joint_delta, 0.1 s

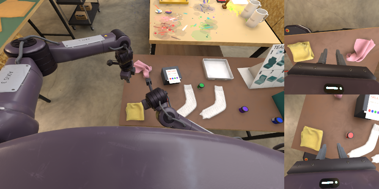R joints 9 25 -61 122 31 -96 7, 367 -42 147, 31 0 -95, 40 -91 14, 35. L joints 78 24 -97 77 -73 -11 43, 531 106 130, 6 0 -100, 98 -16 6, 28. Torso joints 827. Base. Camera 119 3 737, 45 2 -89, 5 -100 0

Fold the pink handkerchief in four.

R489505518507490505479500 L504496494484515504558500 T501 B500500500
